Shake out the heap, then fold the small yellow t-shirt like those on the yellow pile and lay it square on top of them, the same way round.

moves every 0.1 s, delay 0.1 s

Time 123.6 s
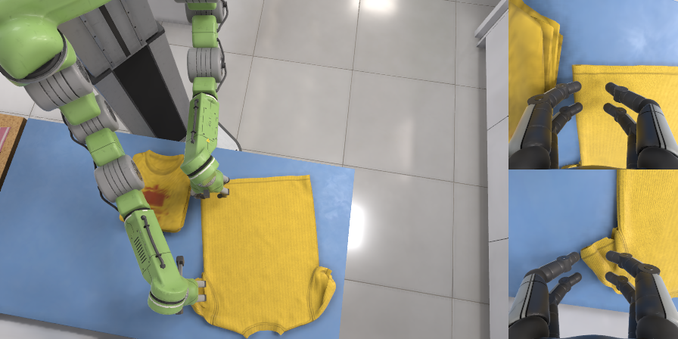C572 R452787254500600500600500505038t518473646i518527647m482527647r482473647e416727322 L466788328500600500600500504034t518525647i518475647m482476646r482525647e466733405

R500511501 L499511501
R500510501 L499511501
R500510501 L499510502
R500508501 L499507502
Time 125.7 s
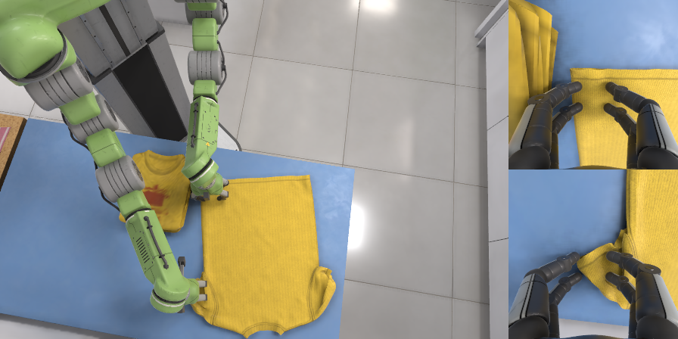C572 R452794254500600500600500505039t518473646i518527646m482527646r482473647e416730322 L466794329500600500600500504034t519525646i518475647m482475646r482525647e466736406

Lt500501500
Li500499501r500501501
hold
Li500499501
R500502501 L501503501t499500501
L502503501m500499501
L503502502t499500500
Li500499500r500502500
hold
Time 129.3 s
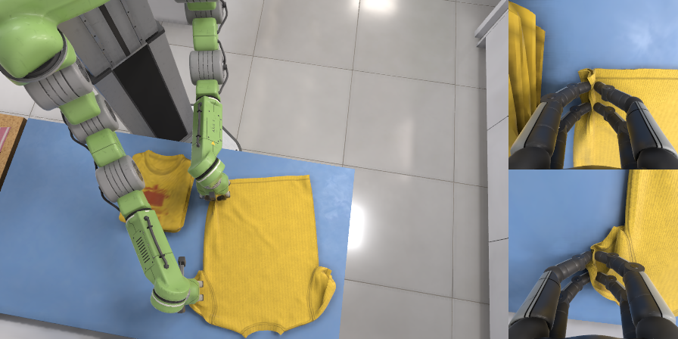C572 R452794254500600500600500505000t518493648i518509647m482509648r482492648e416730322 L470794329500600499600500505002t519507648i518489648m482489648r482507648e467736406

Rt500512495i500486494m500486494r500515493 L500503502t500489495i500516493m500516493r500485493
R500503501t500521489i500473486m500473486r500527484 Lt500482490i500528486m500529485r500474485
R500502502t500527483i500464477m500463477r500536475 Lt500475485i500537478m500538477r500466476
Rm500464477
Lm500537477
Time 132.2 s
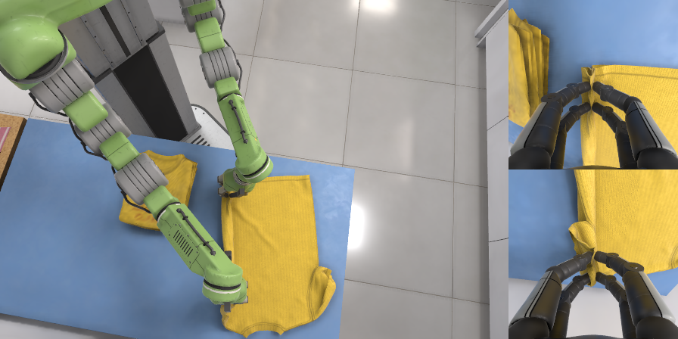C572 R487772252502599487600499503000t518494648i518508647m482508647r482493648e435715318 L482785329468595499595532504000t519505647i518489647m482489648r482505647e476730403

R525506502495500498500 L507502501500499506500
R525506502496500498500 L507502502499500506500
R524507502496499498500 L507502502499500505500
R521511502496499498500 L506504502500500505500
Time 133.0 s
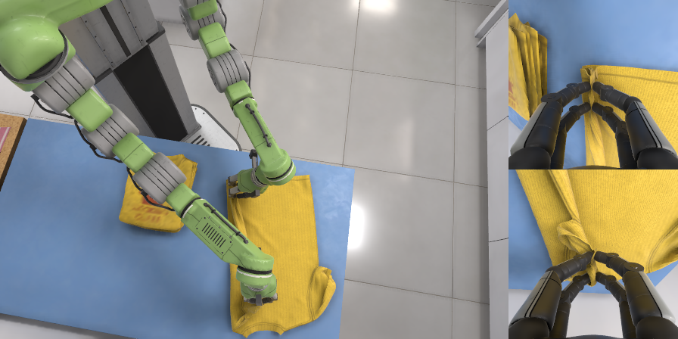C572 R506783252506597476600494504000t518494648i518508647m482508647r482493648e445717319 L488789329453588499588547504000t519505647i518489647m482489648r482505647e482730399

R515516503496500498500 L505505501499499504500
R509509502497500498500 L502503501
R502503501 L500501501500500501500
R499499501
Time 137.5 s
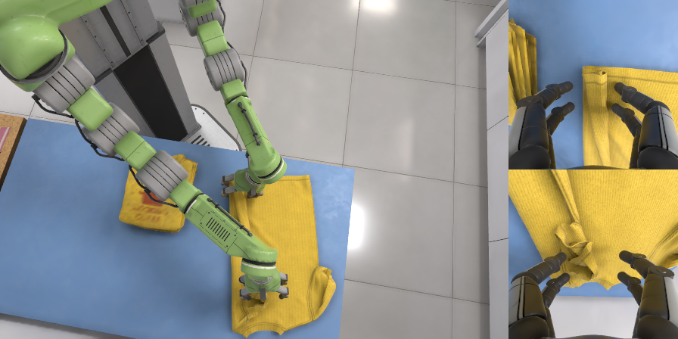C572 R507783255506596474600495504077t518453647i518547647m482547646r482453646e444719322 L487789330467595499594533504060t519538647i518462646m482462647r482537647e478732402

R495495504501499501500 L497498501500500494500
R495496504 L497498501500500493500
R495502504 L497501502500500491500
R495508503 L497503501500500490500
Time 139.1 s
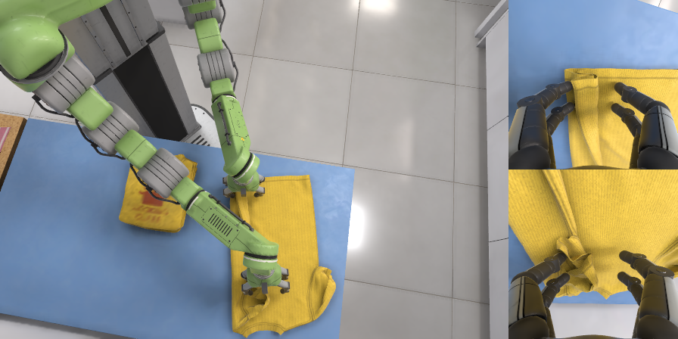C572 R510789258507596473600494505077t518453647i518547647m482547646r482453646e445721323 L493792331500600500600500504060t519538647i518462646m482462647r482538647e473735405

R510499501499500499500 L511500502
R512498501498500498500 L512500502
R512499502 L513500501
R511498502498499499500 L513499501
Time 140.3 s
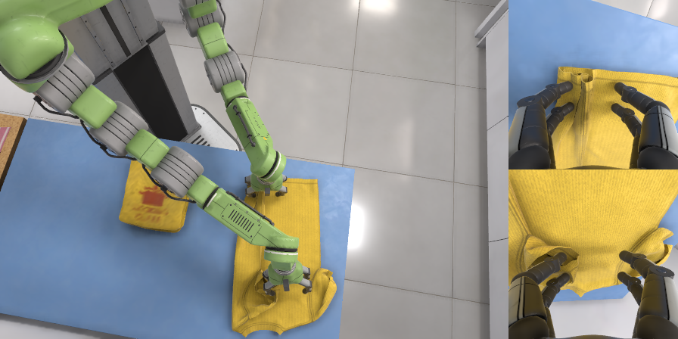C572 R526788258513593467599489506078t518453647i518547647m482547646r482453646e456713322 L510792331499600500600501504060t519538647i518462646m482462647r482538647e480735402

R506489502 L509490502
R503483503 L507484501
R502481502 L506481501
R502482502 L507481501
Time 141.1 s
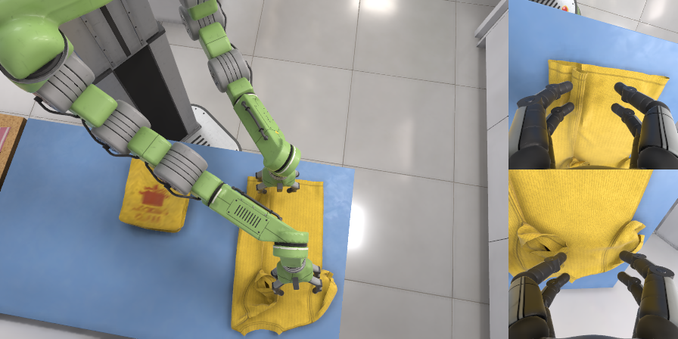C572 R531777258514593465599487506078t518453647i518547647m482547646r482453646e457709323 L518781332500600500600500504060t519538647i518462646m482462647r482538647e483730400

hold
hold
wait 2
R498498501
hold
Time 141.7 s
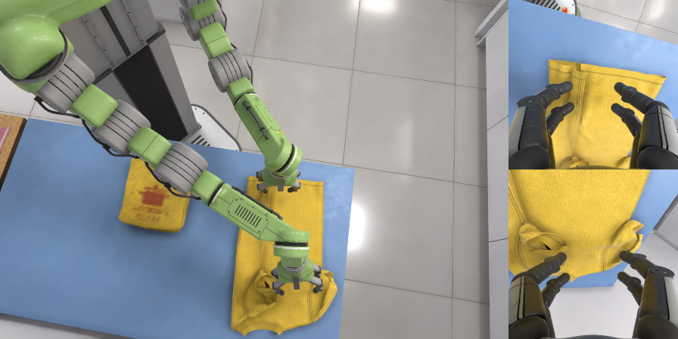C572 R530777258514593465599487506078t518453647i518547647m482547646r482453646e457709323 L518781332500600500600500504060t519538647i518462646m482462647r482538647e483729400

hold
hold
B504503500
B512510500
B522518500
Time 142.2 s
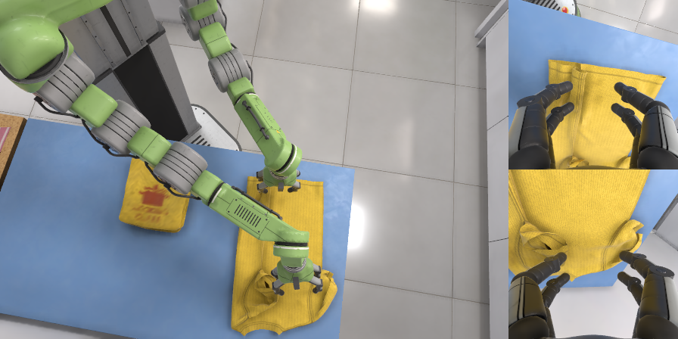C572 R531776258514593465599487506078t518453647i518547647m482547646r482453646e460709322 L519780331500600500600500504060t519538647i518462646m482462647r482538647e486729399

B531525501
B539531501
B544535501
B546536500
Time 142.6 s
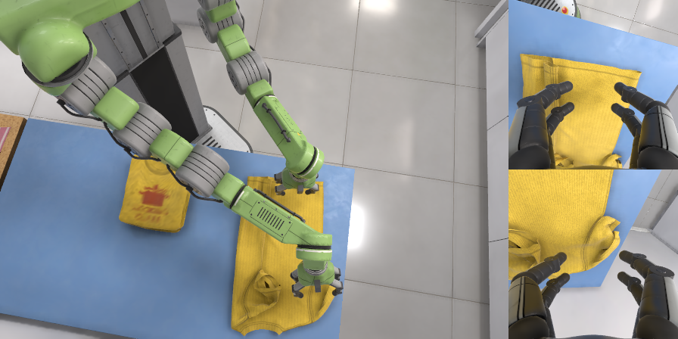C572 R550777256514593465599487506078t518453647i518547647m482547646r482453646e481708319 L538781329500600500600500504060t519538647i518462646m482462647r482538647e506729396

B544535500
B541533501
B534527501
B526521500
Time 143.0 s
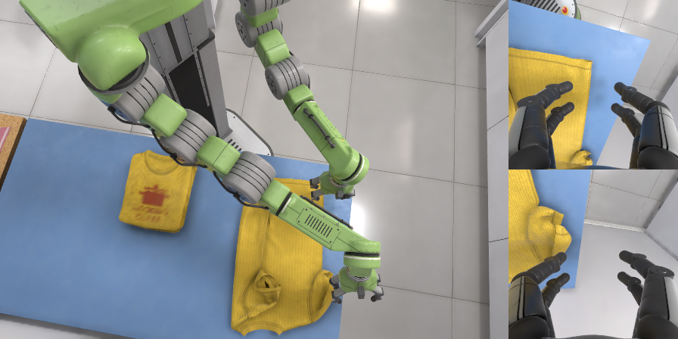C572 R575777252514593465599488507078t518453647i518547647m482547646r482453646e503709316 L562781325499600500600501504060t519538647i518462646m482462647r482538647e528729394

B516513500
hold
hold
hold
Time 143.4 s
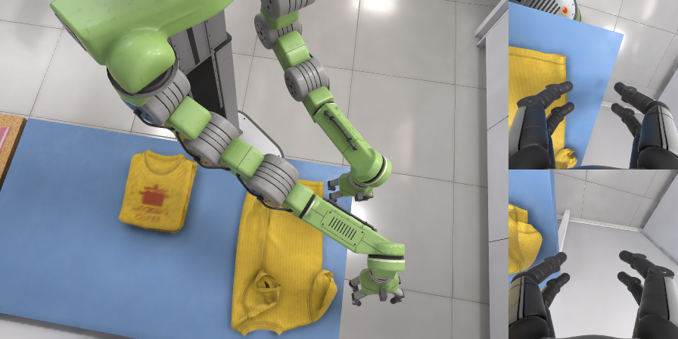C572 R583777251514593465599488507078t518453647i518547647m482547646r482453646e508709316 L570781325499600500600501504060t519538647i518462646m482462647r482538647e533729393

hold
hold
hold
hold
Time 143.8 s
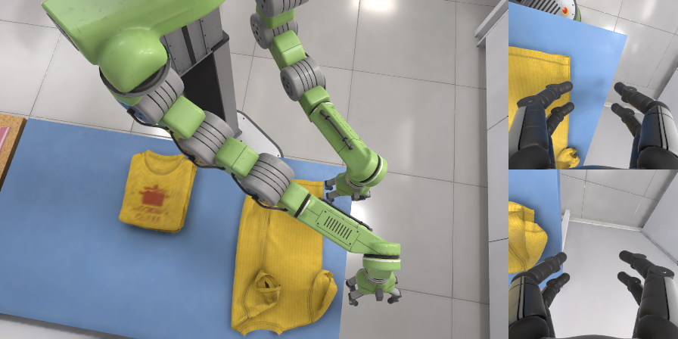C572 R582777251514593465599487507078t518453647i518547647m482547646r482453646e509709315 L569781325500600500600500504060t519538647i518462646m482462647r482538647e534729393

hold
hold
hold
R490499503503501501500t500504500i500497500m500496500r500504500 L493500502500501500500t500496500i500503500m500503500r500497500
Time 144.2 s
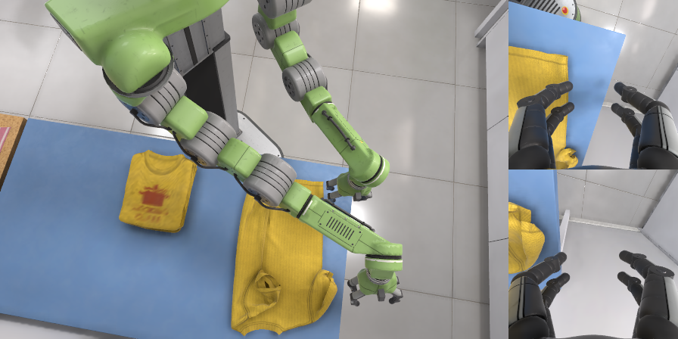C572 R582777251514593465599487507078t518453647i518547647m482547646r482453646e509709315 L569781325500600500600500504060t519538647i518462646m482462647r482538647e534729393

R483500504506502502500t500509500i500491500m500491500r500510500 L487502504500502500500t500491500i500509500m500509500r500491500
R479500504507503502500t500512500i500488500m500488500r500512500e492505496 L484502505500503500500t500488500i500512500m500512500r500488500
R478500504507503503500t500512500i500488500m500488500r500512500e491507496 L483501505500503500500t500497500i500503500m500504500r500497500
R479500504507503503500t500512500i500488500m500488500r500512500e493505496 L483502504500503500500t500489497i500515496m500515496r500485496
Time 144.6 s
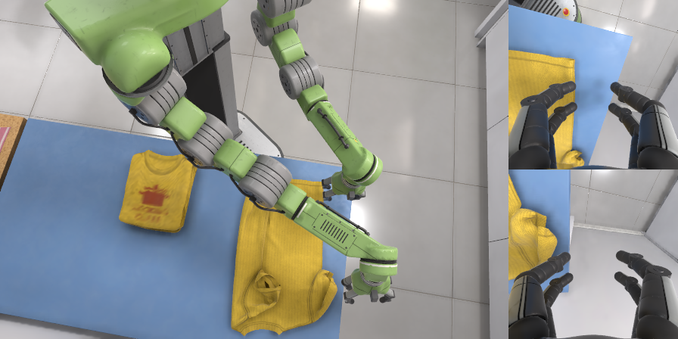C572 R575777253511596473599489502059t518463647i518538647m482538646r482463646e504711315 L564781326500600500600500501042t519529647i518470647m482470647r482529647e530731396

R479500504507503503500t500502500i500496500m500497500r500503500 L484502504500503500500t500497500i500503500m500504500r500496500
R480500505507502503500t500510498i500485497m500485497r500515497 L485502505500502500500t500492498i500509498m500510498r500490498
R480500505507502503500t500504500i500496500m500497500r500503500 L485502505500502500500t500486496i500518494m500519494r500482494
R479501504507503503500t500506499i500493499m500493499r500507499 L484502505500503500500t500502501i500498501m500498501r500503501
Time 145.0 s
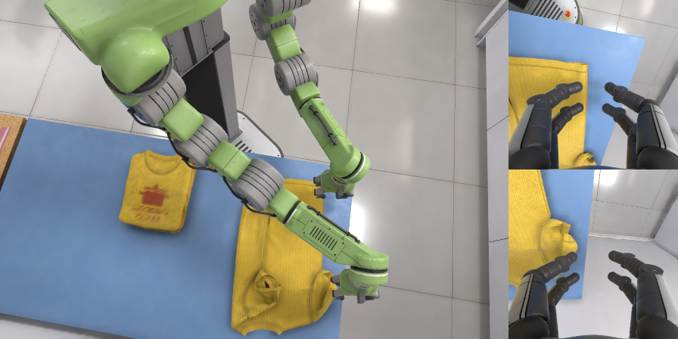C572 R566778255506598482600493498037t518473646i518526646m482526645r482474645e501712313 L557783328500600500600500497028t519522645i518478645m482479645r482521645e527732399

R480500504507503502500t500513496i500482494m500483495r500517495 L485502504501503500500t500506502
R485500503506502502500t500499501i500501501m500501501r500499501 L490505503
R490501502505500502500 L495509502
R492502502505500502500 L497511501
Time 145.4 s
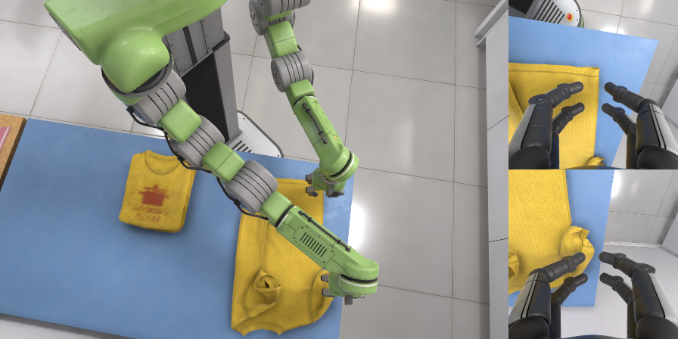C572 R559778256503600491600497494022t518480645i518518645m482519645r482482644e498712311 L552785329501600500600499494033t519525647i518476646m482477647r482524646e525733401

R492501502505500501500i500505501 L498510501
R491501501505500501500t500499500e500501494 L498510501m500499500e500502500
R492501502504500501500e500503494 L498509501499500500500
R495499502502500501500e501500496 L498505501e500502501
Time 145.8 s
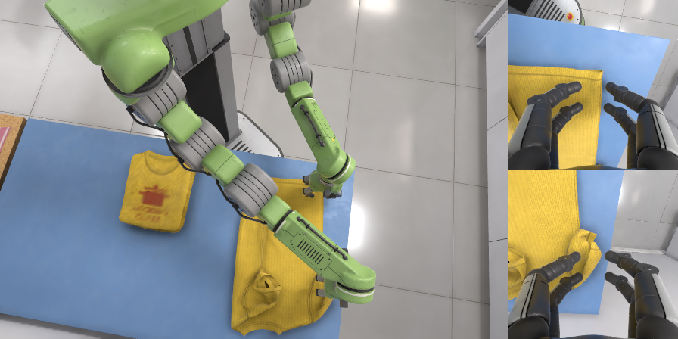C572 R556779257501600499600499494036t518474647i518525647m482526647r482475647e498712309 L551789329500600501600500494034t519525647i518475646m482475647r482525646e525735402

hold
R499499501
hold
hold
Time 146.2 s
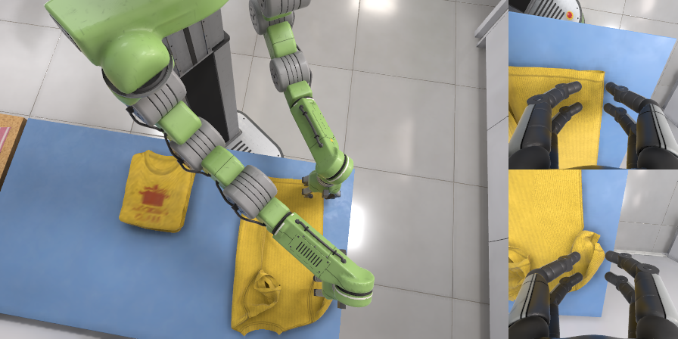C572 R555779257500600500600500494036t518474647i518526647m482526647r482475647e498712309 L551790329500600500600500494034t519525647i518475646m482475647r482525646e525735402

hold
R500499501
hold
R500499501
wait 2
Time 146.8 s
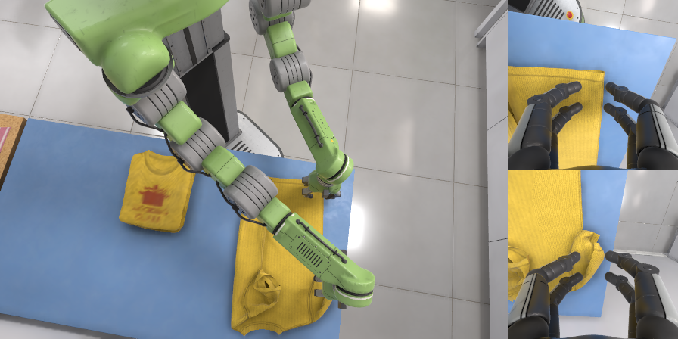C572 R555779257500600500600500494036t518474647i518526647m482526647r482475647e498711309 L551790329500600500600500494034t519525647i518475646m482475647r482525646e525735402

hold
R500506501 L499501501
R501513501 L499503501
R501515500 L500504501
R502515500 L500504501
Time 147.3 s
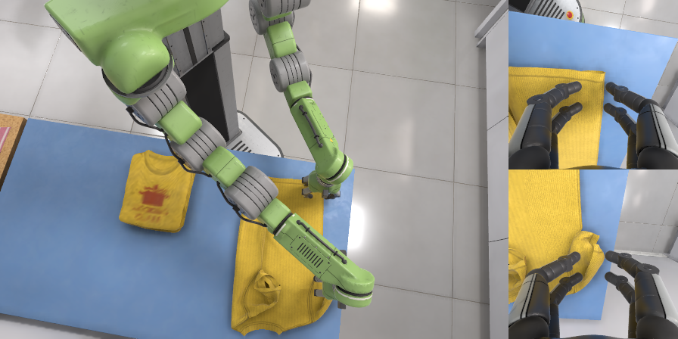C572 R556783256500600500600500494036t518474647i518526647m482526647r482475647e499712308 L551791329500600500600500494034t519525647i518475646m482475647r482525646e525735402

R502515500 L500504501
R502515500 L499504501
R501515500 L499503501
R501514501 L500503501
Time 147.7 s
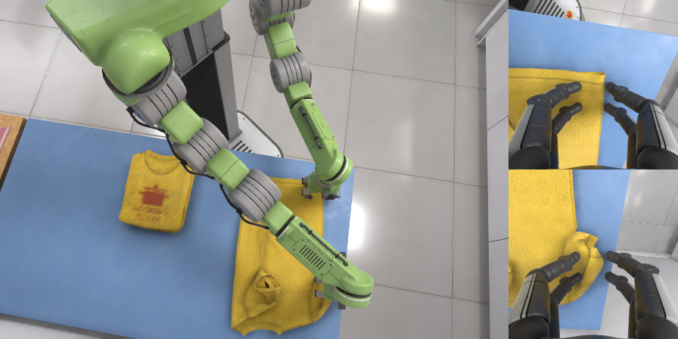C572 R557790256500600500600500494036t518474647i518526647m482526647r482475647e501713307 L551793329500600500600500494034t519525647i518475646m482475647r482525646e525736402

R500507501 L500502501
R499501501
hold
hold
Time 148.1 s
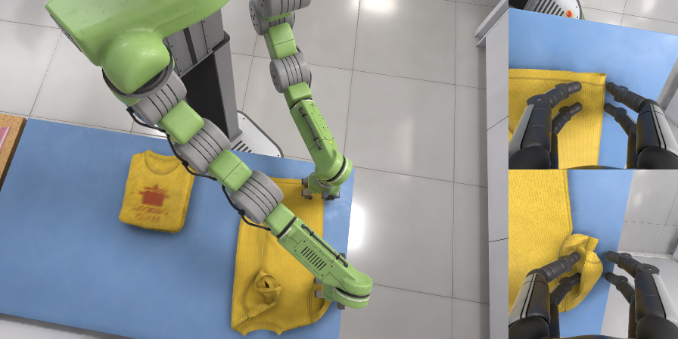C572 R557793256500600500600500494036t518474647i518526647m482526647r482475647e501713307 L551794329500600500600500494034t519525647i518475646m482475647r482525646e525736402

hold
R499500501
R499501501 L499502501
R499502501 L499503501
R499503502 L500504501
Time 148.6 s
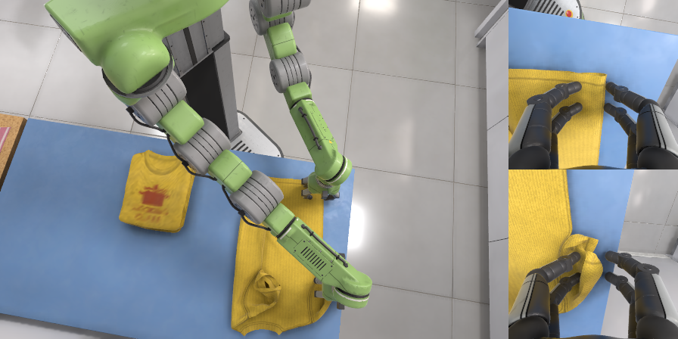C572 R557794256500600500600500494036t518474647i518526647m482526647r482475647e501713306 L551794329500600500600500494034t519525647i518475646m482475646r482525646e525736402

R499503502
R499504501r500499500 Li500500501
L500503501
hold
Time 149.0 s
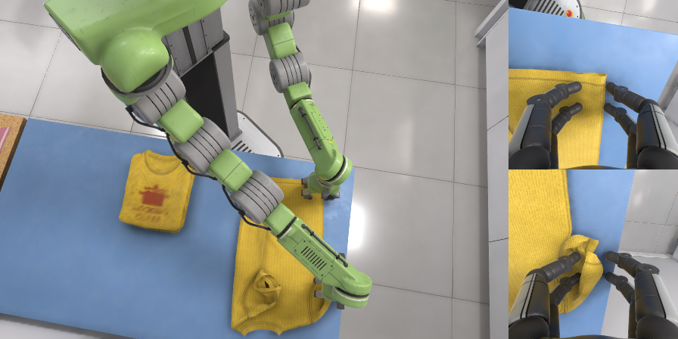C572 R557794256500600500600500494035t518475646i518526647m482526647r482475646e502712306 L551794329500600500600500494034t519525647i518475646m482475646r482525646e525736402

Rt500499500
hold
Lm500499501
Rr500498501
hold
Rt500504501i500495500m500495500r500504501 L499503501t500495500i500504500m500504500r500495500
L498503502m500505500
Ri500495500m500495500 L498503502t500495500i500505500
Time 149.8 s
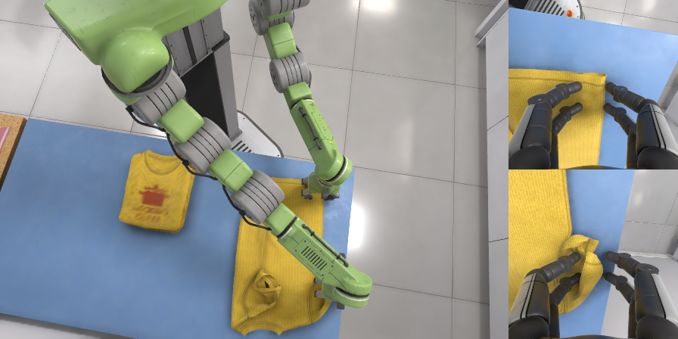C572 R557794256500600500600500494030t518477647i518523647m482523647r482476647e502712306 L550794329500600500600500494028t519522647i518477646m482477646r482522646e525736402

Rt500505500i500495500m500495500r500505500 L498503501t500495500i500504500m500504500r500495500
Rt500505500i500495500m500495500r500505500 L498503501t500495500i500504500m500504500r500495500
R500503502t500505500i500495500m500495500r500505500 L498503501t500495500i500504501m500504501
Rt500505500i500494500m500495500r500505500 L498503501t500495500m500504501r500495500
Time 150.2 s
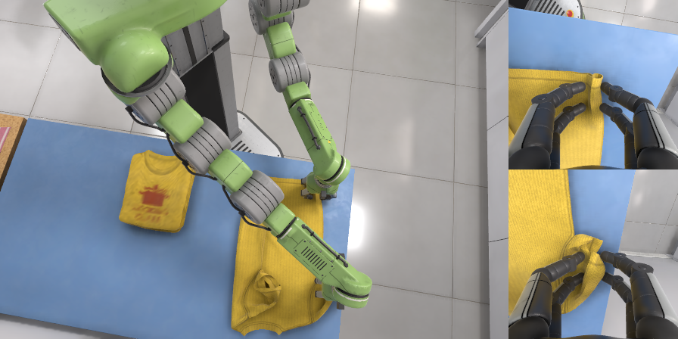C572 R557794256500600500600500494019t518482646i518517647m482518647r482482646e502712306 L550794329500600500600500494018t519516647i518482646m482482646r482517646e525736402

Rt500505500i500494500m500495500r500505500 L498503501t500495500i500503501m500503501r500495500
Rt500504500i500494500m500495500r500505500 L497503501t500495500i500504500m500504500r500495500
Rt500504501i500494500m500495500 L497503501t500495500i500504500m500504500r500495500
R499503501t500504501i500494500m500495500r500504501 L498503501t500495500i500504500m500504500r500495500
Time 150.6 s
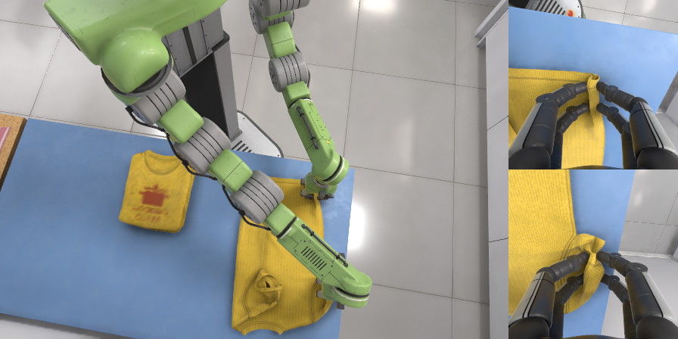C572 R557794256500600500600500494008t518487646i518511647m482512647r482487646e502712306 L549794329500600500600500494007t519510647i518487646m482487646r482512647e524736403

Rt500504501i500494500m500495500r500504501 L498503501t500495500i500503501m500504501r500495500
Rt500505500i500493499m500494500r500505500 L498503501t500495500i500503501r500495500
Rt500500499i500492499m500494500r500506500 L498503502t500494500i500504501m500504501r500494500
Rt500500499i500491498m500494499r500506499 L498503502t500493499i500504500m500505500r500493499
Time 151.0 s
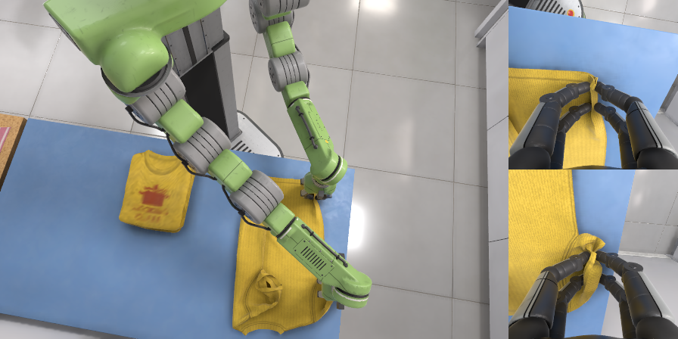C572 R557794256500600500600500494004t518489647i518509648m482507647r482490647e502712306 L548794329500600499600500494002t519507648i518489647m482490647r482509648e524736403

R500503502i500496498m500493499r500507499 L498504501t500497499i500505500m500506500r500492499
Rt500507498i500490495m500491496r500509496 Li500501499m500507499r500494498
Rt500517493i500478488m500478488r500521489 Lt500490495i500509496m500509496r500488494
Rt500525488i500467479m500468479r500532480 L499504502t500481490i500522489m500522488r500475486
Rt500526486i500464476m500465476r500535477 Lt500473485i500533481m500532480r500464477
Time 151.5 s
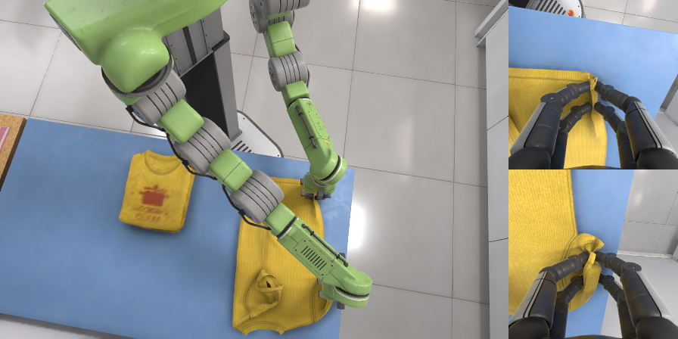C572 R557794256500600499600500494002t518489647i518507648m482506648r482491647e502713306 L548794329500600499600500494001t519506648i518489647m482491647r482509648e524736403

Rt500525486m500466477r500534478 L499503501t500472483i500535479m500534478r500463475
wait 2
L499504502
R499504501
hold
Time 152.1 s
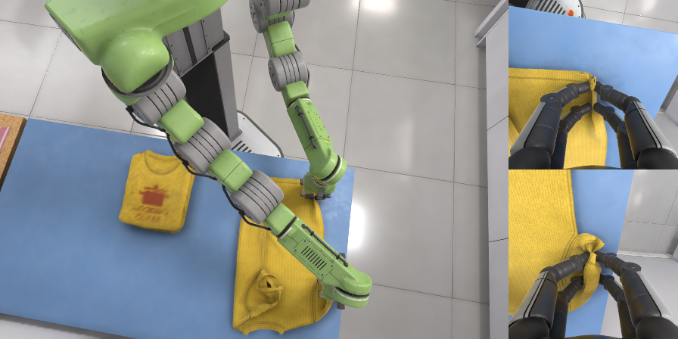C572 R558794256500600500600500494000t518490647i518506648m482506647r482491647e502712306 L548794329500600499600500494000t519505648i518490646m482492647r482508648e524736403

R498503502 L499504501
hold
hold
hold
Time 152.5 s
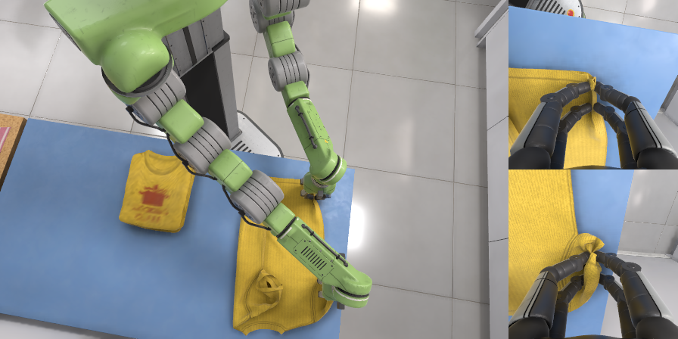C572 R557794256500600499600500494000t518490647i518506648m482506647r482491647e502713306 L548794329500600499600500494000t519505648i518490646m482492647r482508648e524736403

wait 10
R496495501501500499500 L498499502
R494487501501500498500 L496494502501500499500
R494480500500500498500 L495490501
R493478500500500498500 L495488501500500499500
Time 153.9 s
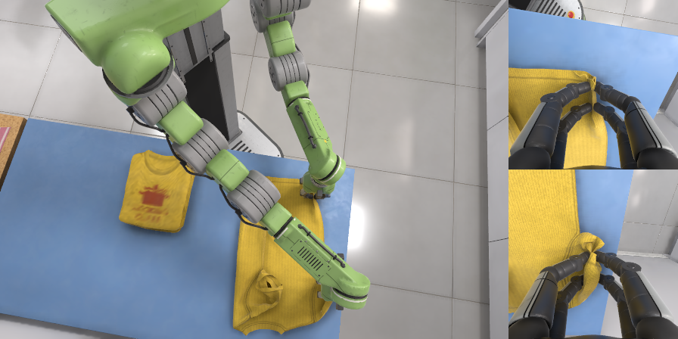C572 R556790255502600500600498494000t518490647i518506648m482506647r482491647e498714308 L547792329501600500600499494000t519505648i518490646m482492647r482508648e523735403

R493479501500500498500 L496488502500500498500
R493480501500500498500 L496489501
R488484500500500497500 L494492501500500498500
R481488500500500495500 L491494501500500497500
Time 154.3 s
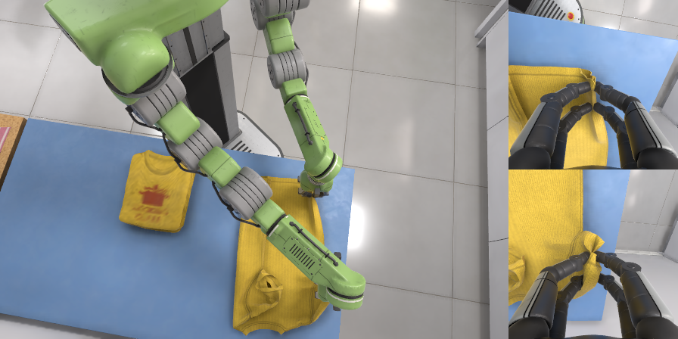C572 R553781255506600500600494494000t518490647i518506648m482506647r482491647e493715310 L545788330504600500600496494000t519505648i518490646m482492647r482508648e522734404

R477490501500500495500 L489495501500500497500
R476489501501500495500 L489494501500500497500
R476489501501500495500 L489494502500500496500
R478489501500500496500 L490495502500500496500
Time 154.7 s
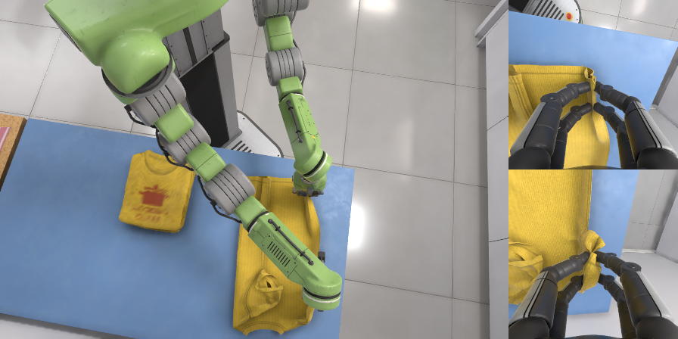C572 R543777255515599500599485494000t518490647i518506648m482506647r482491647e483721314 L540785330509600500599491494000t519505648i518490646m482492647r482508648e520733405

R478489501500500496500 L490496502500500497500
R478491501500500495500 L490496501500500497500
R479497501500500495500 L490498501500500497500
R479503501500500496500 L489501502500500497500
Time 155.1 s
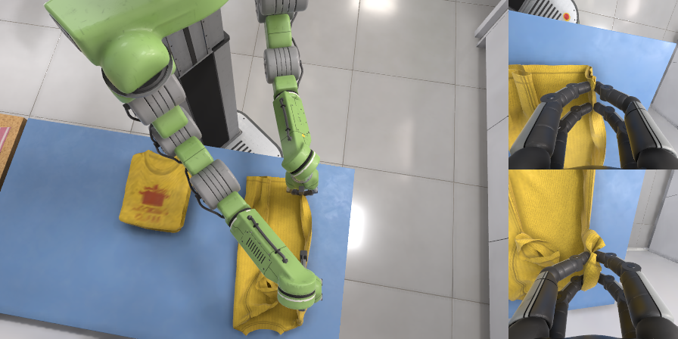C572 R534773255522597499597478494000t518490647i518506648m482506647r482491647e474724318 L536784330514599500599486494000t519505648i518490646m482492647r482508648e519733406

R479505501500500496500 L490503502500500497500
R479505501500500496500 L490504502499500498500
R480506502500500496500 L490503501499500498500
R480506502500500496500 L491503502500500497500
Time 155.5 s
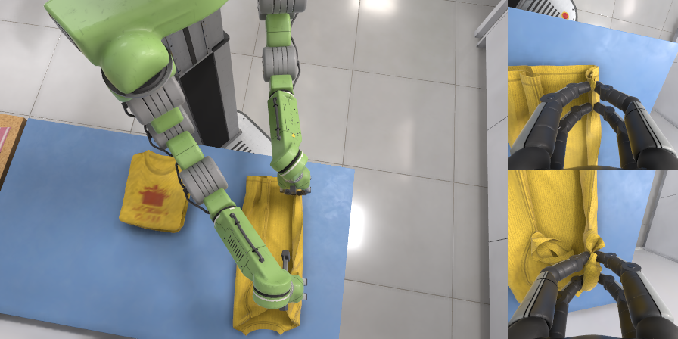C572 R525776256528596499596472494000t518490646i518507648m482506647r482491647e467728321 L532785331518598499598482494000t519505648i518490646m482492647r482508648e518734408

R480505501500500495500 L490503502500500497500
R480506501500500495500 L490504502500500497500
R482508502500500496500 L491505501500501498500
R485511502500500497500 L493506501499500498500
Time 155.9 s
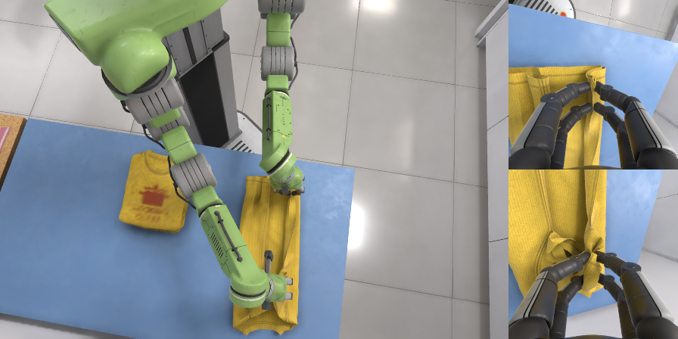C572 R516779256535594498593465494000t518490646i518507648m482506647r482491647e461732325 L528787331523597499597477494000t519505648i518490646m482492647r482508648e516734408

R487512502500500496500 L494507502499500498500
R487513502500500497500 L494508502500500498500
R487511502500500497500 L494508501500500498500
R487511502500500497500 L494507501500500498500
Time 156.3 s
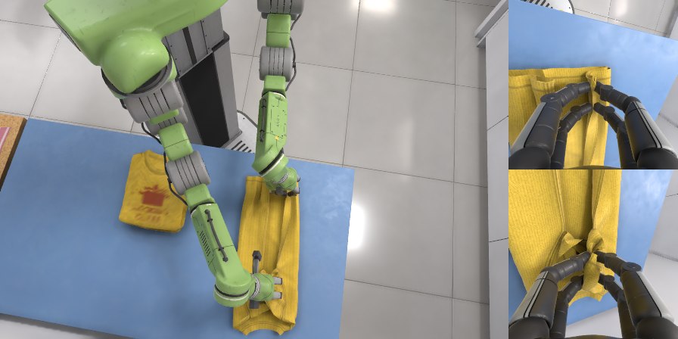C572 R511784256540592499591460494000t518491646i518507648m482506647r482491647e457736328 L525791331526597499596474494000t519505648i518490646m482492646r482508648e516736408

R492507502 L496504502
R498501501499500499500 L499501501499500499500
R500499501 L500500501
L500499501500500500500
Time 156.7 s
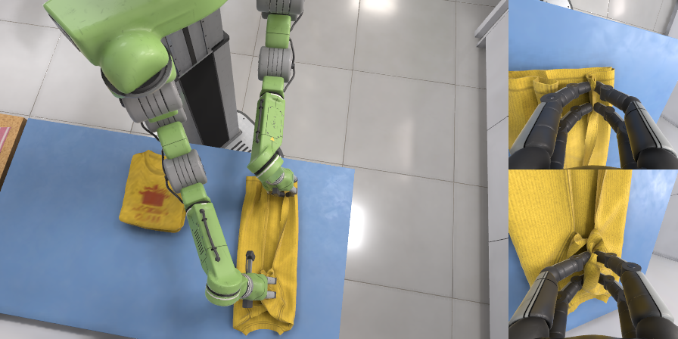C572 R509786256542591498591458495000t518491646i518507648m482506647r482491647e455737330 L524792331527596499596473494000t519505648i518490646m482492646r482508648e515736409

hold
hold
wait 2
L500500502
hold
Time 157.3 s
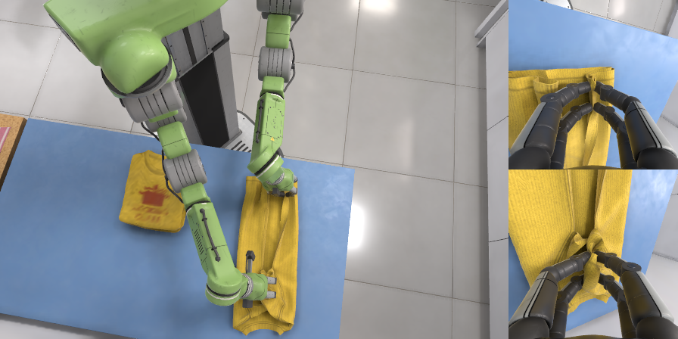C572 R509786256542591498591458495000t518491646i518507648m482506647r482491647e455737330 L524792331527596499596473494000t519505648i518490646m482492646r482508648e515736409

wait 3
Rt500523487i500464476 Lt500473484i500534480m500533479r500464476
Rt500515492i500475484m500476485r500524486 Lt500481488i500526486m500524485r500473483
Rt500498498i500498495m500499496r500502496 Lt500500496i500506496m500504496r500494494
Rt500484500i500518499m500518499r500484500 Lt500515499i500490500m500488500r500512499
Rt500481501i500522499m500522500r500479500 Lt500517499i500486501m500484501r500516499
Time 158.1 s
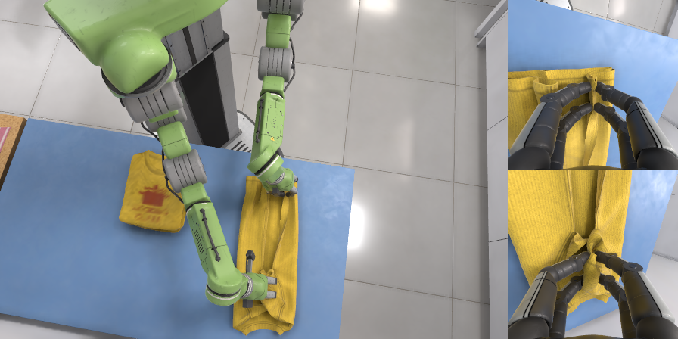C572 R509786256542591498591458495007t518486645i518509645m482509645r482490645e455737330 L524792331527596499596473494003t519510646i518490645m482491645r482509646e515736409

Rt500482501i500523501m500523501r500479502 Lt500517500i500483502m500483502r500517500
Rt500493500i500511500m500511500r500490500 Lt500507500i500492501m500491501r500509500
Rt500499500i500503500m500503500r500497500 Lt500501500m500498500r500503500
Rt500501500r500501500 Li500501500r500499501
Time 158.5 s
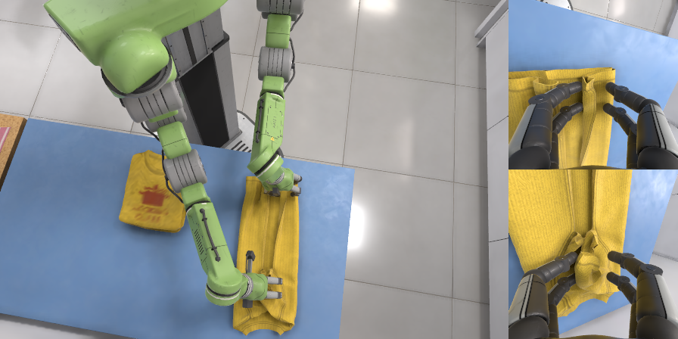C572 R509786256542591498591458495042t518471646i518529646m482529646r482471646e455737330 L524792331527596499596473494031t519524646i518476647m482476647r482524646e515736409

Rt500505499i500491499m500491499r500509499
Rt500510497i500484496m500484496r500517496 Lt500499500
Rt500512497i500482495m500482495r500518495
Rt500507499i500490498m500490498r500510498
Ri500498501m500498501r500501501
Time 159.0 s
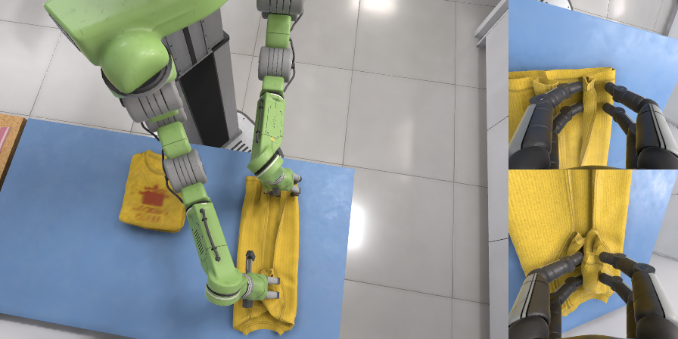C572 R509786256542591498591458495015t518482644i518513642m482512642r482488642e455737330 L524792331527596499596473494030t519523646i518477647m482476647r482523647e515736409

Rt500500501i500503502m500503502
Rt500500501i500503502m500503502r500497502
R499498501t500499502i500503502m500503502r500497502 L499497501
R494494502i500503501m500503501r500497501 L497492501
R490489502i500502501m500502501r500498501 L494488501
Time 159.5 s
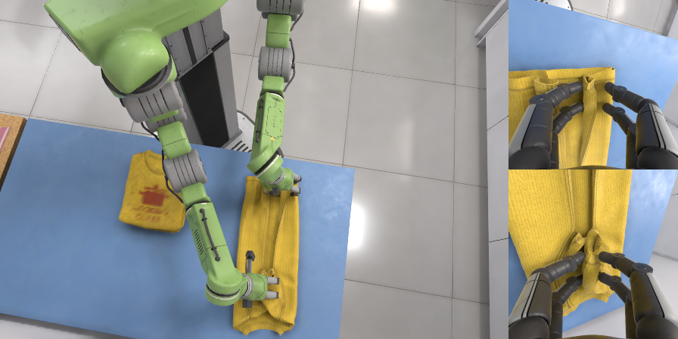C572 R508785256542591498591458495019t518481646i518516645m482516645r482485645e455737330 L524790331527596499596473494030t519523646i518477647m482476647r482523647e515735409

R488487502 L493486502
R489486502500499501500 L494484502500501501500
R493484502499496504500 L499482502501502504500e501495498
R496480501498494506500t500499501i500502501m500502501r500497501 L504480501501503507500e503497497
